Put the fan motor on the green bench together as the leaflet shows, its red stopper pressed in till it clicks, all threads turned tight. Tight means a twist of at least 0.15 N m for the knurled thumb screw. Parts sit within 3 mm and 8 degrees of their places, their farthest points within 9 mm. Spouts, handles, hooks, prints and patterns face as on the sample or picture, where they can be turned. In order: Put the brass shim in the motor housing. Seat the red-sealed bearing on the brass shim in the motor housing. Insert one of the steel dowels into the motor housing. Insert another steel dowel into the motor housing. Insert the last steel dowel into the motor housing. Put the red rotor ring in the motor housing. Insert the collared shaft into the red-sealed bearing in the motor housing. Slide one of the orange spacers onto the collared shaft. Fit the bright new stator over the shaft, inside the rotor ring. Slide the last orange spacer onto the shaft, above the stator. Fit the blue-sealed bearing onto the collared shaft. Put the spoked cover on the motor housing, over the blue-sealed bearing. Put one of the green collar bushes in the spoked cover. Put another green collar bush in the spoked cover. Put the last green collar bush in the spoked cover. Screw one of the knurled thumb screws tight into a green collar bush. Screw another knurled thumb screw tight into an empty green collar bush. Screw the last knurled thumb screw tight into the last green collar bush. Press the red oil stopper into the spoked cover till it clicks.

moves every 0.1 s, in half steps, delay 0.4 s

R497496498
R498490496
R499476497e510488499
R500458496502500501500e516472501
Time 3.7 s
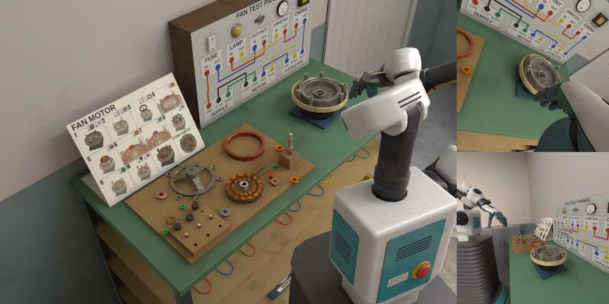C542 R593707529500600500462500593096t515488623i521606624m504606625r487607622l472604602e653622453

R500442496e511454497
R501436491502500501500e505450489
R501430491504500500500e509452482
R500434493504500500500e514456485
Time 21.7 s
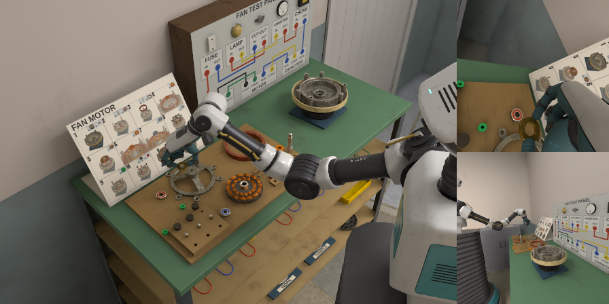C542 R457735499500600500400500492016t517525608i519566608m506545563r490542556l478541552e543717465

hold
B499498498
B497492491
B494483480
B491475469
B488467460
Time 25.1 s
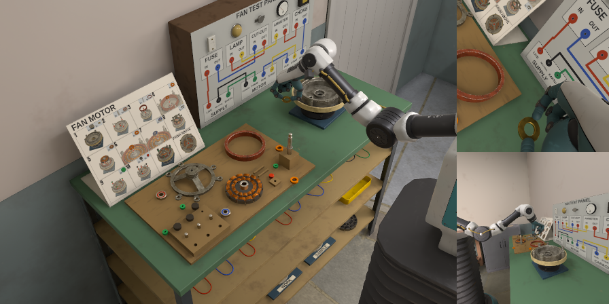C542 R543735578500600500407500536016t518525608i519566608m506545563r490543555l478542551e610718514

R573512564501538498500
R571512560500538500500
R569518556500536500500
R560526548501530498500
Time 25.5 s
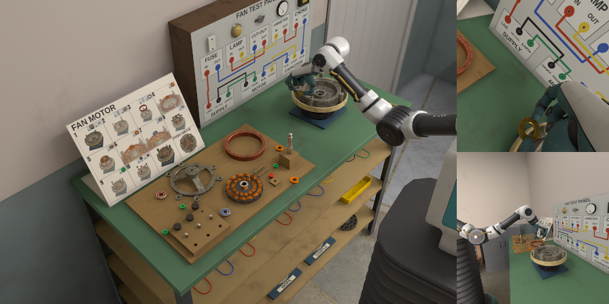C542 R555737590500600500417500556016t518525608i519566608m506545563r490543555l478542551e619720518

R539526531501520498500
R518522513
R504514500502504501500
hold
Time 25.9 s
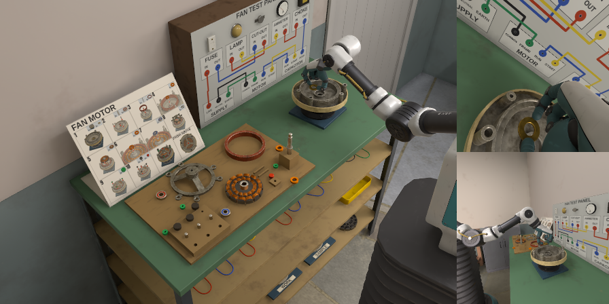C542 R571741605500600500437500578016t518525608i519566608m506545563r490543555l478542551e627719522

hold
R501494498
hold
R501498498
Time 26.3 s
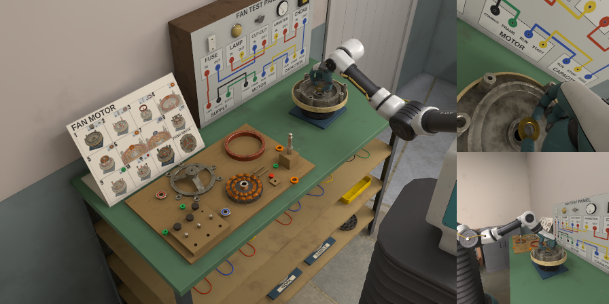C542 R576747609500600500445500583016t518525608i519566608m506545563r490543555l478542551e629720523

R502504497497500501500
R504510498
R504512498497498501500
R504510498
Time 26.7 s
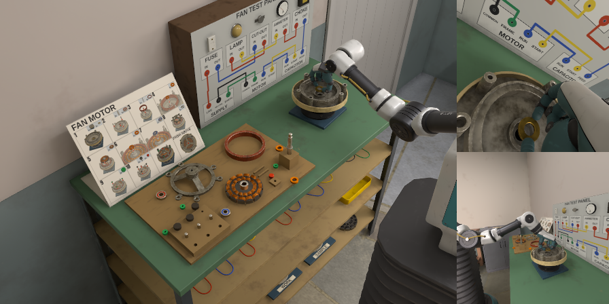C542 R577747609500600500445500584016t518525608i519566608m506545563r490543555l478542551e630720523

R501508498498500499500
R499504497t501507497i500494497
Rt501500500i500499500
Rt500498500i500502500
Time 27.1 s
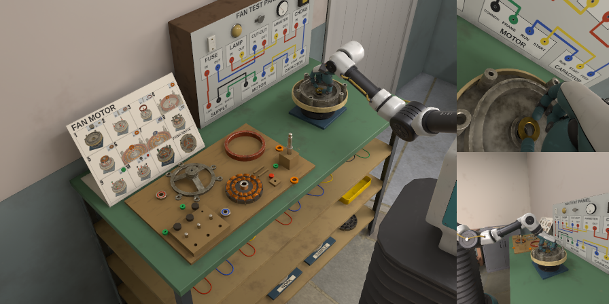C542 R577749609500600498445501583016t518525608i519566608m506545563r490543555l478542551e630720523

R502496497t499495501i500504500
Rt498494500i499508500m500499503r500499502l500499501
Rt499497499m500500506r500498506l501497503
Rt499500498i499503499m500499507r500499504l501498506
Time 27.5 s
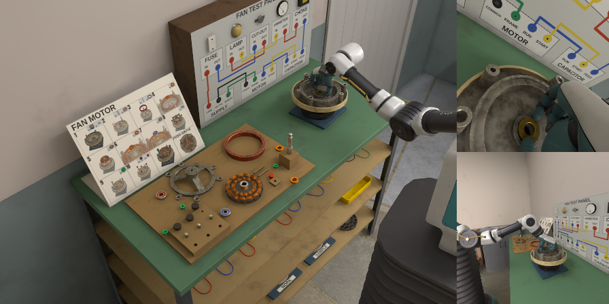C542 R577751610500600498445502583016t519525608i518566608m506545563r490543555l478542551e629720523

Ri499501499m500500506r500497504l501498505
Rm500500505r500499505l500500502
Rl500500502
Rm500500502r500501503
